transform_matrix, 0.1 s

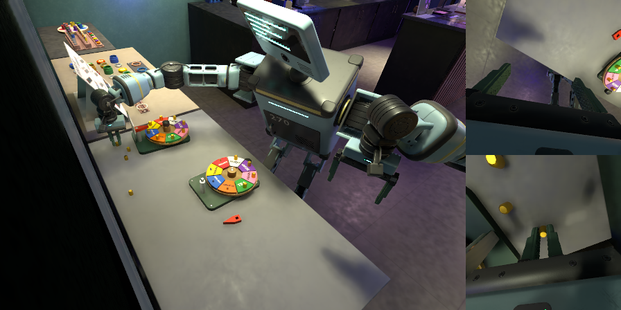R 579 -589 18, 0 1 -100, 83 -56 -1, 13. L 457 329 265, 0 0 -100, 0 -100 0, 110. Base. Camera 1009 329 740, -62 -43 -65, -60 80 5
right matrix: 0.555 0.832 -0.002 0.579 0.832 -0.555 0.007 -0.589 0.005 -0.006 -1.000 0.018; gripper: 0.013
left matrix: 1.000 0.001 0.000 0.457 0.001 -1.000 0.000 0.329 0.000 0.000 -1.000 0.265; gripper: 0.110
base: 0.000 0.000 0.000

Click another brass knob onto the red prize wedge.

right matrix: 0.555 0.832 -0.001 0.579 0.832 -0.555 0.008 -0.589 0.006 -0.005 -1.000 0.041; gripper: 0.007
